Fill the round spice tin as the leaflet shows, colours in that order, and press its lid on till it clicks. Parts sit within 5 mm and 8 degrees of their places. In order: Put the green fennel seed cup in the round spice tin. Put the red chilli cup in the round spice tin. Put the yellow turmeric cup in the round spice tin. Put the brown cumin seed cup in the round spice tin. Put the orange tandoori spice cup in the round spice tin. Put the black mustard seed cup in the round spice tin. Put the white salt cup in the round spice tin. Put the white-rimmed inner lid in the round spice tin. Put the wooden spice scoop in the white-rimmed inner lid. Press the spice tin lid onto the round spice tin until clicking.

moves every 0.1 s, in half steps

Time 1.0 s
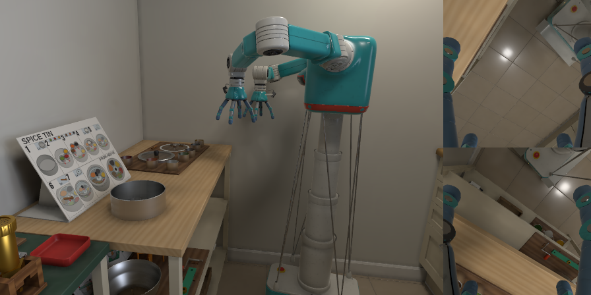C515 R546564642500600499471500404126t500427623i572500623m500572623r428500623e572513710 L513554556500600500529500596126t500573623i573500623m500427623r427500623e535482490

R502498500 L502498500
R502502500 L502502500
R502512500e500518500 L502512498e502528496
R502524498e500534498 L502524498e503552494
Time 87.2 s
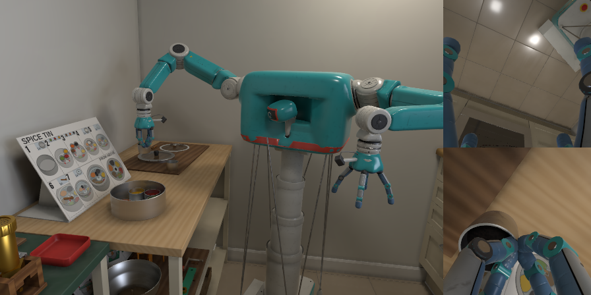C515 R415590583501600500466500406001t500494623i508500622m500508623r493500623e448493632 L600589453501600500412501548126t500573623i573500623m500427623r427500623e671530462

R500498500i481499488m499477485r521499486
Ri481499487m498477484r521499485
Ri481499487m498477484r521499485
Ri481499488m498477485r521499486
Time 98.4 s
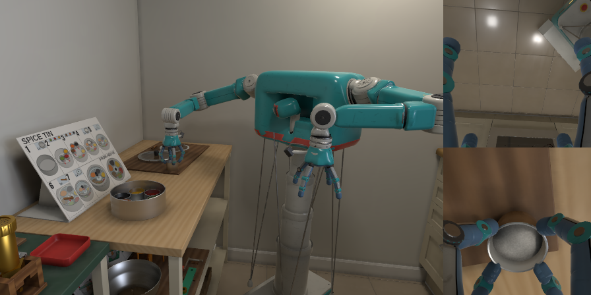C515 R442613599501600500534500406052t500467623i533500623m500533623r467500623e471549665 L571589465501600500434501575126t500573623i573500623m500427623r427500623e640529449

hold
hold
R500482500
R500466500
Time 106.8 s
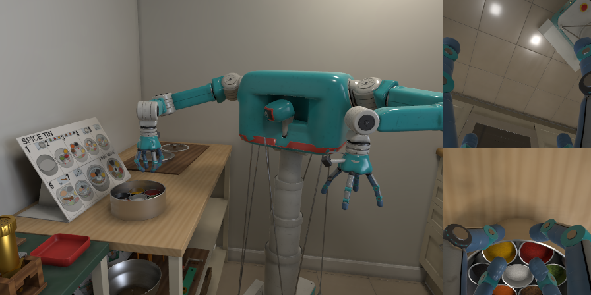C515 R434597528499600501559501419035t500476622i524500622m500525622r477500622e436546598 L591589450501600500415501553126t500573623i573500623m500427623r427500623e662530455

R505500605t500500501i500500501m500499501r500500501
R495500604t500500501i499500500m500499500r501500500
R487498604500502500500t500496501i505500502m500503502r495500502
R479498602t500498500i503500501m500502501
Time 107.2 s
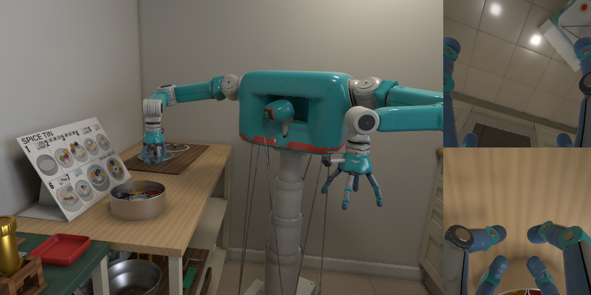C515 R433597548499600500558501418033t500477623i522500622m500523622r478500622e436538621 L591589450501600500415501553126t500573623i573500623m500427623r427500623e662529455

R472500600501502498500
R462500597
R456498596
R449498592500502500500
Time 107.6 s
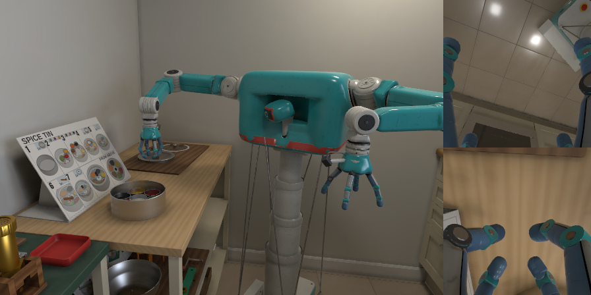C515 R423598572500600500557500418036t500475623i525500623m500524623r476500623e441522637 L591589450501600500415501553126t500573623i573500623m500427623r427500623e662529455

R445498589
R442498586501502498500
R437498583
R435500582500502500500
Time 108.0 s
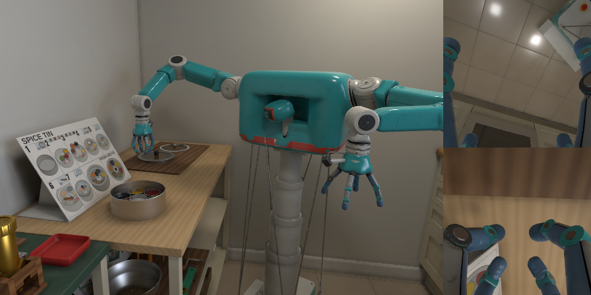C515 R412598588501600500556500417036t500475623i525500623m500524623r476500623e446506640 L591589450501600500415501553126t500573623i573500623m500427623r427500623e662529455

R436500585500502500500
R436498585
R435498582
R437508581500502500500
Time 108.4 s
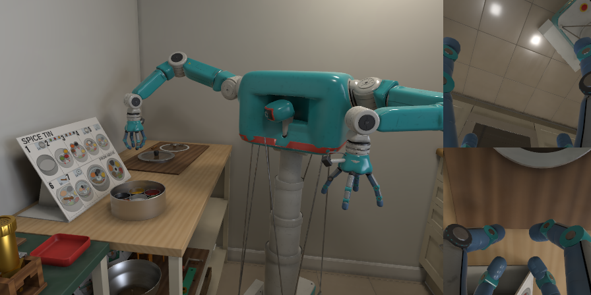C515 R396598608500600500555500416036t500475623i525500623m500524623r476500623e447503640 L591589450501600500415501553126t500573623i573500623m500427623r427500623e662529455

R440518577
R453526562
R468528543
R484518523
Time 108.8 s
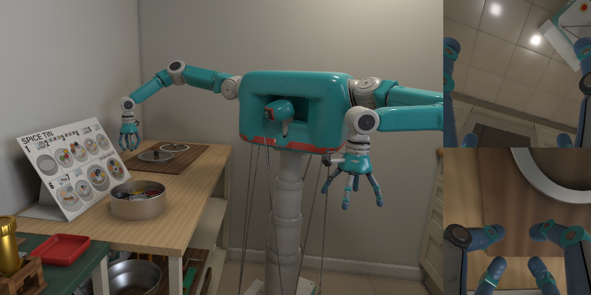C515 R387604620501600500554499416036t500475623i525500623m500524623r476500623e445513643 L591589450501600500415501553126t500573623i573500623m500427623r427500623e662529455

hold
hold
hold
R499498502 B499500499
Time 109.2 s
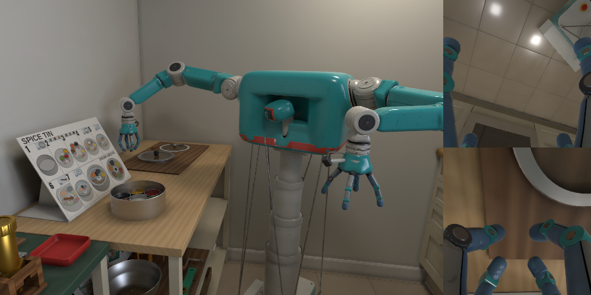C515 R387604621501600500554500416036t500475623i525500623m500524623r476500623e445514643 L591589450501600500415501553126t500573623i573500623m500427623r427500623e662529455

B495500491
B488500475
R505496505 L501496504 B481500458
R506496510 B474500445
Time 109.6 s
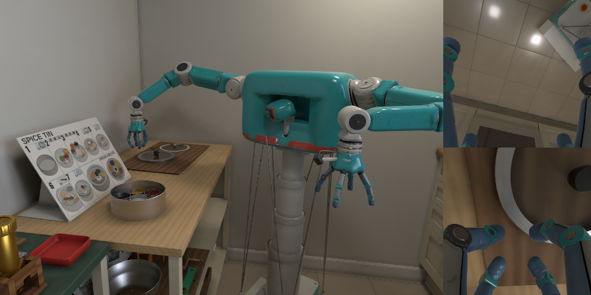C515 R396604640501600500548500412036t500475623i525500623m500524623r476500623e453514654 L586589454501600500420501559126t500573623i573500623m500427623r427500623e658530454

L499496504 B469499434
R502498502 B468498426
R500498502 B469497423
B472496425
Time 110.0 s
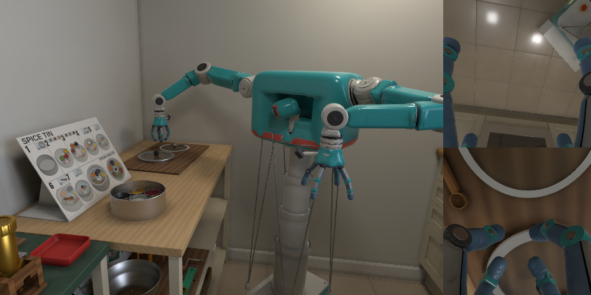C515 R417604677500600500534500406036t500475623i525500623m500524623r476500623e476514681 L577589464501600500429501571126t500573623i573500623m500427623r427500623e648530452

B478495432
B486494444
R498500498 B494494462
R498498496
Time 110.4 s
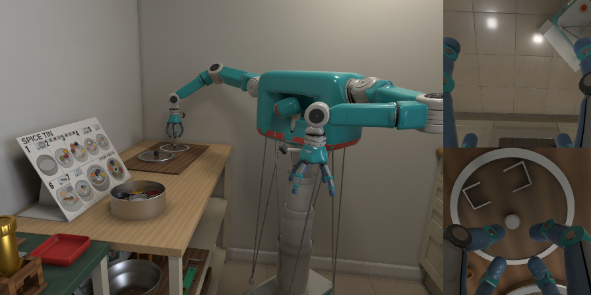C515 R432605698501600500523500403036t500475623i525500623m500524623r476500623e493514698 L567588469501600500438501578126t500573623i573500623m500427623r427500623e637530450

R498496494 L502500496
R498496496 L506498498
hold
R502498502 L502496504
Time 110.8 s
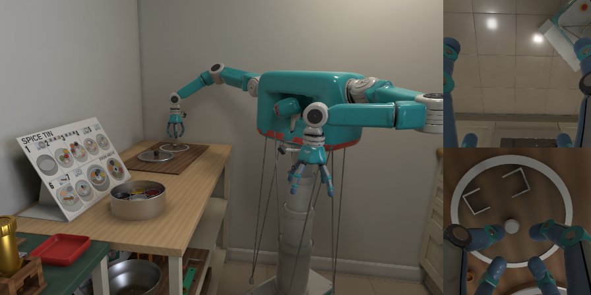C515 R432604699501600500523500403036t500475623i525500623m500524623r476500623e495514699 L567588469501600500438501579126t500573623i573500623m500427623r427500623e636529449

hold
hold
hold
R500500502 B500500500
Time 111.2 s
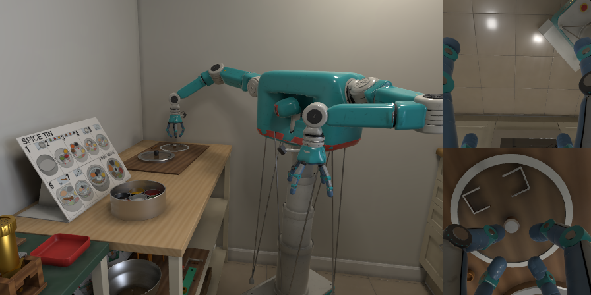C515 R432604698501600500523500403036t500475623i525500623m500524623r476500623e495514699 L567589469501600500438501579126t500573623i573500623m500427623r427500623e635530449

R496518502
R490540501
R490552501
R494552501
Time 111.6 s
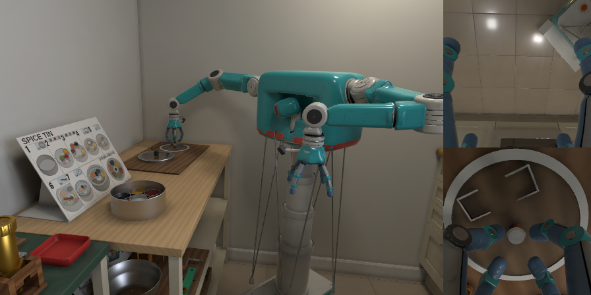C515 R430613699501600500523500403036t500475623i525500623m500524623r476500623e494523700 L567589469501600500438501579126t500573623i573500623m500427623r427500623e635530449

R498542500
R500528500
R500512500
hold
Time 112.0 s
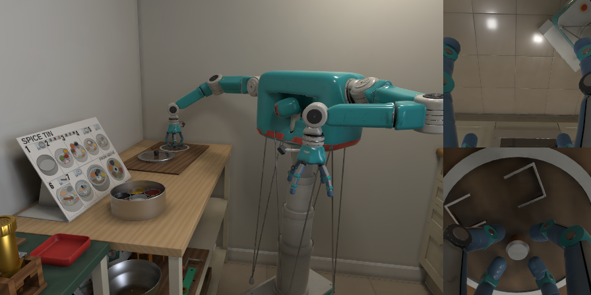C515 R430619698501600500523500403036t500475623i525500623m500524623r476500623e493529699 L567589469501600500438501579126t500573623i573500623m500427623r427500623e635530449

hold
Rt500503500i497500500m500496500r503500500
Rt500504500i496500500r504500500
Ri496500500m500495500r504500500
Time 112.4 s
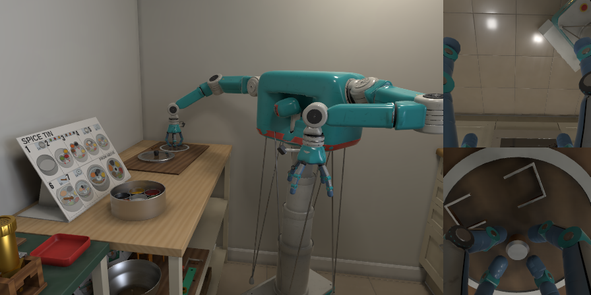C515 R430619698501600500523500403030t500478623i522500623m500522623r478500623e493529699 L567589469501600500438501579126t500573623i573500623m500427623r427500623e635530449

Rt500504500i496500500m500495500r504500500
Rt500504500i496500500m500495500r504500500
Ri496500500m500495500r504500500
Rt500504500i496500500m500495500r504500500
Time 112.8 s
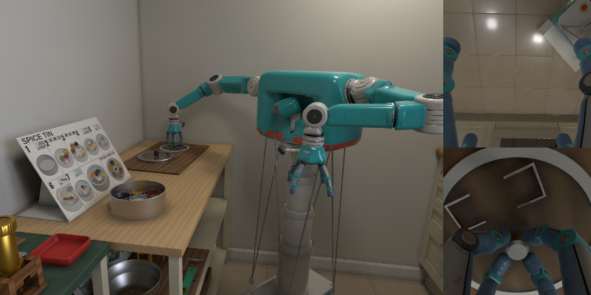C515 R430619698501600500523500403021t500482623i518500623m500516623r482500623e493529699 L567589469501600500438501579126t500573623i573500623m500427623r427500623e635530449

Rt500504500i495500500m500495500r505500500
Rt500504500i495500500m500495500
Rt500499500i501500500m500500499r505500500
Rt500503498i495500497m500494497r504500498
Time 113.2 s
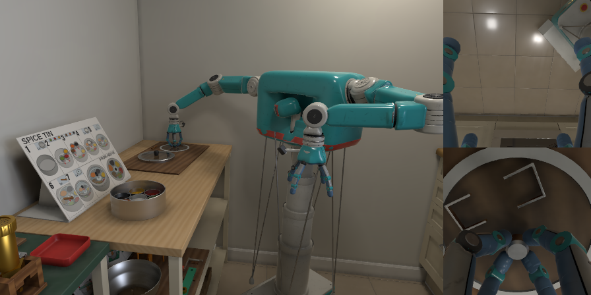C515 R430619698501600500523500403019t500483623i517500624m500515624r485500624e493529699 L567589469501600500438501579126t500573623i573500623m500427623r427500623e635530449

Rt500509495i486500493m500486492r512500493
Rt500513494i482500491m500482491r515500491
hold
Rt500511495
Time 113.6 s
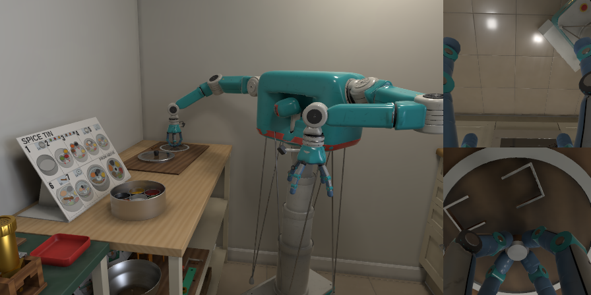C515 R430619698501600500523500403015t500485623i515500623m500514623r486500622e493529699 L567589469501600500438501579126t500573623i573500623m500427623r427500623e635530449

hold
hold
hold
hold
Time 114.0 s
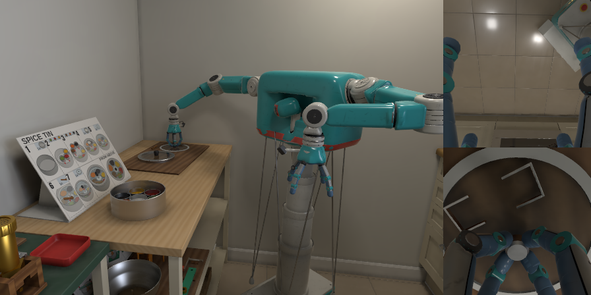C515 R430619698501600500523500403015t500485623i515500623m500514623r486500622e493529699 L567589469501600500438501579126t500573623i573500623m500427623r427500623e635530449

R500496502
hold
hold
hold
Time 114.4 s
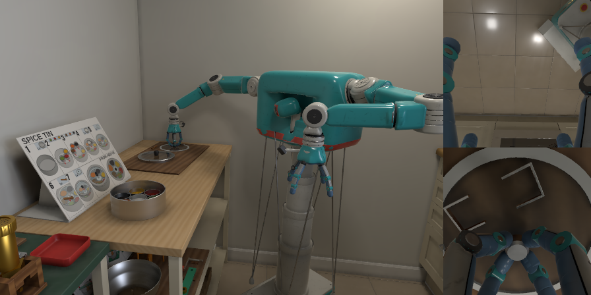C515 R430619699501600500523500403015t500485623i515500623m500514623r486500622e493529699 L567589469501600500438501579126t500573623i573500623m500427623r427500623e635530449

R500480500
R500460500
R502436500
R504420500t500512494i483500491m500483490r516500491
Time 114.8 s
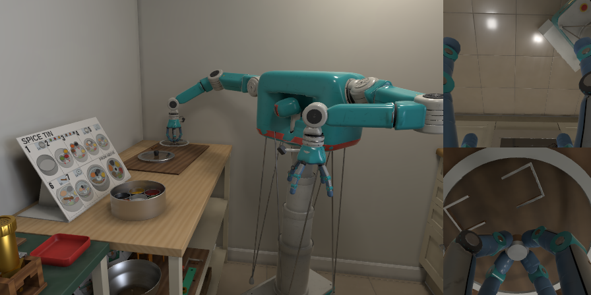C515 R430609699501600500523500403015t500485623i515500623m500514623r486500622e494523700 L567589469501600500438501579126t500573623i573500623m500427623r427500623e635530449

R506410499t500513493i481500490m500481489r518500490
R510410499t500514492i479500488m500479487r520500488
R514426499t500515491i478500487m500478486
R516446499
